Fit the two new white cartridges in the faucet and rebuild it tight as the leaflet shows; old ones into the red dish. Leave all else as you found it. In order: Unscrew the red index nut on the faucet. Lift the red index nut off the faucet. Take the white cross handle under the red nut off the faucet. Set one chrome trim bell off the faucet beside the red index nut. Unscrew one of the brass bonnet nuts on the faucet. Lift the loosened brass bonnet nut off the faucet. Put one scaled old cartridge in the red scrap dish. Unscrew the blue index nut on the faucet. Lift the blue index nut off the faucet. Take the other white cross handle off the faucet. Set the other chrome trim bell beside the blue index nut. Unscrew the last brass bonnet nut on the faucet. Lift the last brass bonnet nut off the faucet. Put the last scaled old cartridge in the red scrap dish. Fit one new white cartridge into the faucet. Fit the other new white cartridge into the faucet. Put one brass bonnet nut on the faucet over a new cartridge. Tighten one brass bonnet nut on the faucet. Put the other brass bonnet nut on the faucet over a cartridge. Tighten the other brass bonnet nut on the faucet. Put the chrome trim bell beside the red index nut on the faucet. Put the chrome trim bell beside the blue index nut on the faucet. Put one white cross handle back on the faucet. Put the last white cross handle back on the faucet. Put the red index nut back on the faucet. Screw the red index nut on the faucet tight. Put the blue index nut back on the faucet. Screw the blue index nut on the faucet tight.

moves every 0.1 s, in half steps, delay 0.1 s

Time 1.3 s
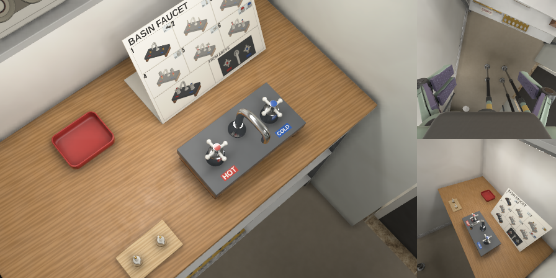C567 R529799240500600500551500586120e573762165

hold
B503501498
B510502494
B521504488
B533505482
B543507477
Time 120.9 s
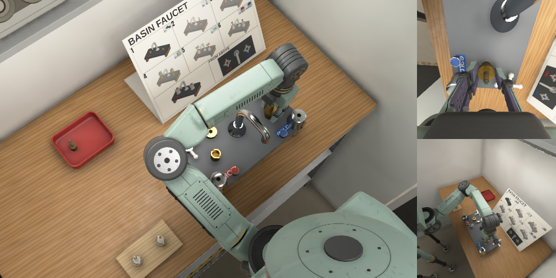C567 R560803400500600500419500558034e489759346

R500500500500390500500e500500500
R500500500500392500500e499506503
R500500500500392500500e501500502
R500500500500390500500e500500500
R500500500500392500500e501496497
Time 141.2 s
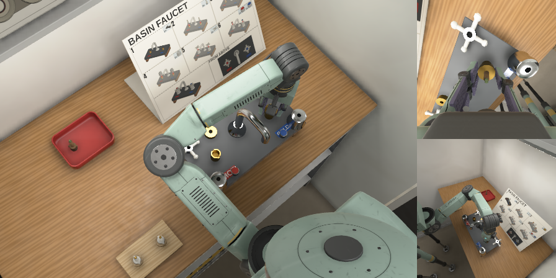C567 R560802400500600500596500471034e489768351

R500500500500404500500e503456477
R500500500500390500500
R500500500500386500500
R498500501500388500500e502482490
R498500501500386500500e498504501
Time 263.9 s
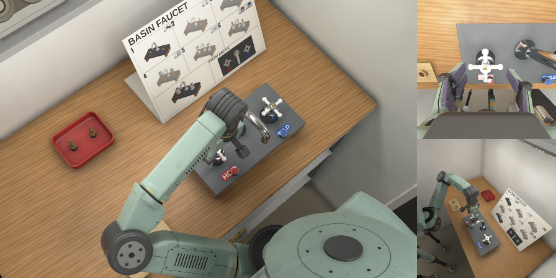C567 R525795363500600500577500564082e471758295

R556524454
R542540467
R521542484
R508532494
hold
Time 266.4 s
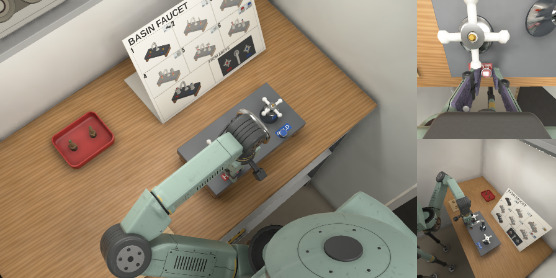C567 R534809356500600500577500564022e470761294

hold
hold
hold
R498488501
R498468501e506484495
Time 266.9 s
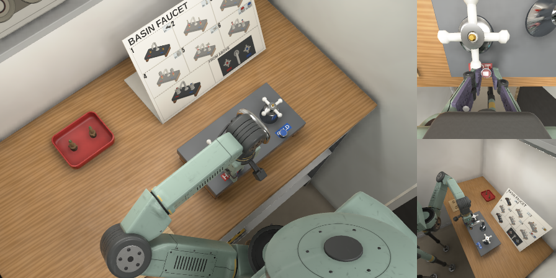C567 R534809356500600500577500564021e470761294

R500448500500496500500
R500438500500490500500
R498444501500468500500e515472493
R495458504500432500500e510482498
R491470509500404500500e508484498
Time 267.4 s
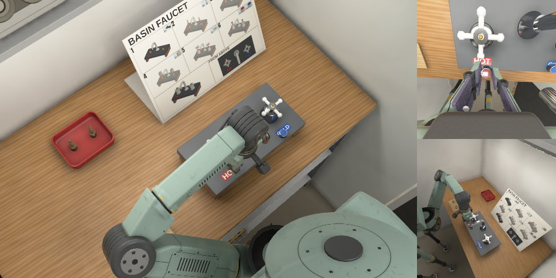C567 R534796356500600500565500576021e473754292

R483474515500392500500e506490499
R477478517500390500500e504492500
R472482521500388500500e503496501
R471484522500386500500e500498504
R471488522501388502500e502496504
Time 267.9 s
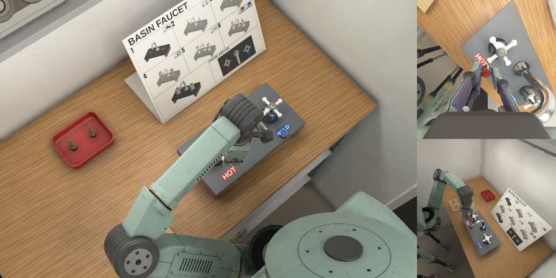C567 R529790361500600500475500597021e474753292

R472490521501390502500e506490499
R474494521500388500500e504494500
R477498517500390500500e500502504
R482502513500394500500e496506506
R487506510500406500500e500500500
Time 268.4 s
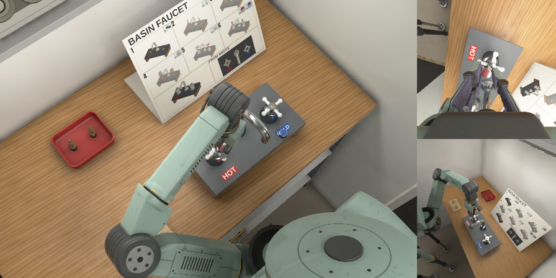C567 R522788366500600500406500534021e475752293

R494512505501432502500e495508503
R498512501501460502500e491516509
hold
hold
hold
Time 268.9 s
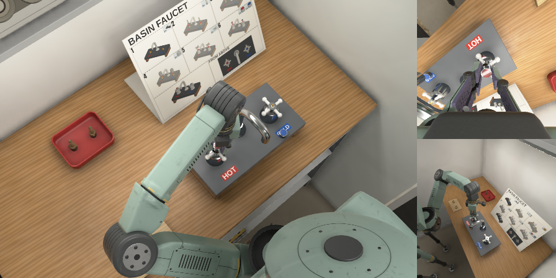C567 R521790367500600500400500491021e473754294

R500502500
R498506501
R500514500
R500520500
R500516500
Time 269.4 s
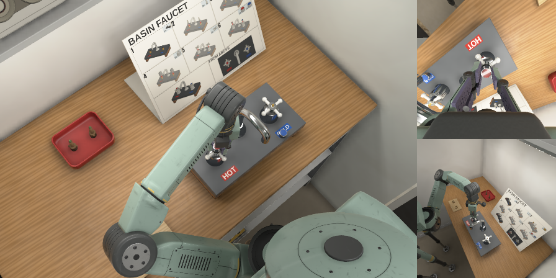C567 R521793367500600500400500491021e473755294

hold
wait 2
R500504500499504498500
R500506500499516498500
R500504500500534500500
R499504498500564500500
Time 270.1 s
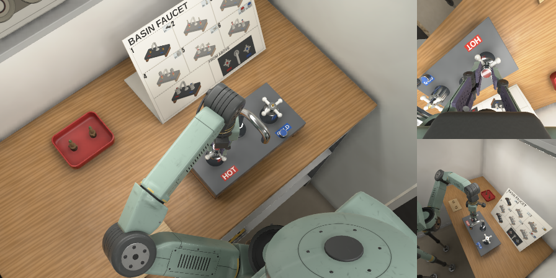C567 R521793367500600500400500498021e472757295

R499506498499590498500e481544526
R499506498500606500500e489530518
R499506498500610500500e495514509
R499506498498612501500e499504503
R499506498498608501500e500500500
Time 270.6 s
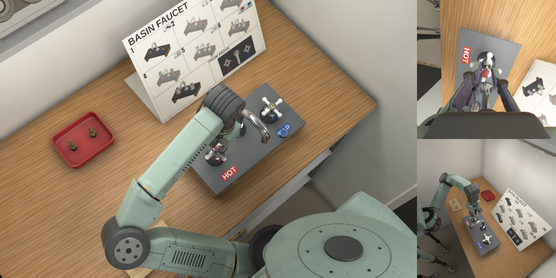C567 R521793367500600501431499572021e469763299

R499506498498610501500e499504503
R499506498498610501500e497508503
R499506498498610501500e498504501
R499504498498608501500e499500498
R499506498498612501500e502492495
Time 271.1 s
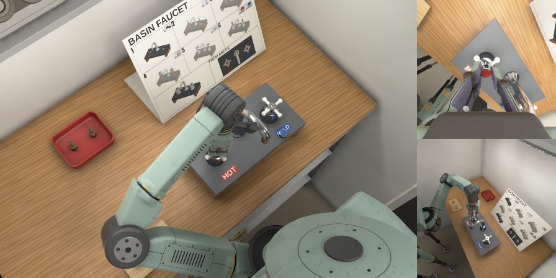C567 R521793367500600501519499598021e469763300

R499506498498610501500e501498497
R499504498498610501500e500500500
R499504498498612501500e500500500
R499504498498610501500e500500500
R499504498499608503500e495512509
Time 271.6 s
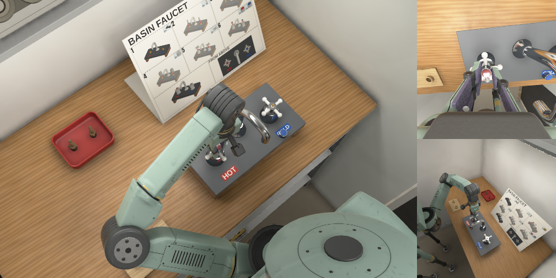C567 R521793367501600500592499540021e469763299

R499506498501612502500e495514509
R499504498501604502500e493518514
R499504498498568501500
hold
hold
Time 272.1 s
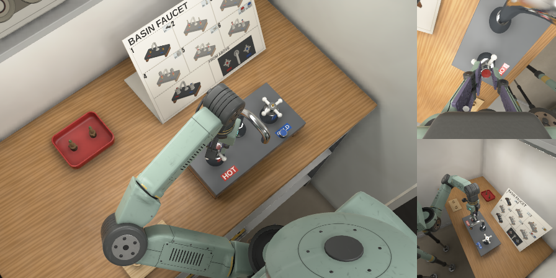C567 R521793367501600500594499465021e468767302

hold
R499506498501500502510
R499504498501498502500
R500504500500484500500
R500500500500466500500
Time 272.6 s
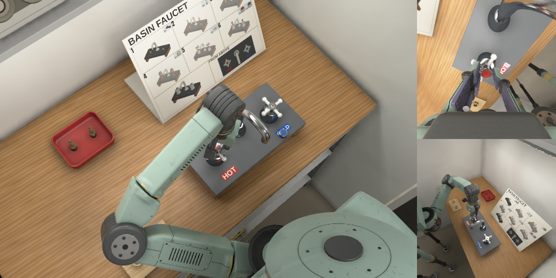C567 R521794367500600500595500468031e468767302

R500500500500434500500e517456470
R500500500500408500500
R500498500500392500500
R500498500500388500500e523454469
R500500500500388500500e508486490
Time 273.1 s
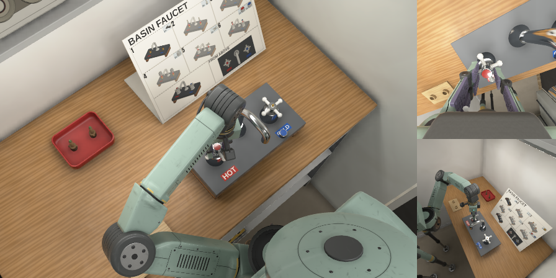C567 R521793367499600500589501545031e473754293

R500500500501388497500e499502498
R498500501502388499500e495508503
R500498500500390500500e500500500
R500500500500390500500e504496498
R500500500500388500500e504496498
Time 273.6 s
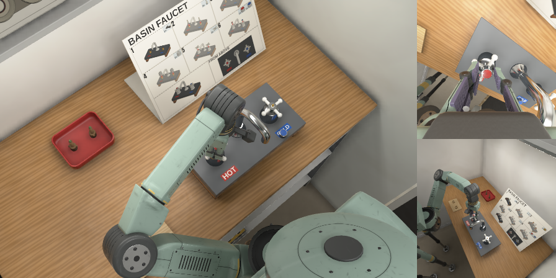C567 R521793367500600500512500599031e474754293

R500500500500386500500e497504503
R500500500500388500500e497504503
R500500500500386500500e503494497
R500500500500388500500e503496497
R500500500500386500500e500500500
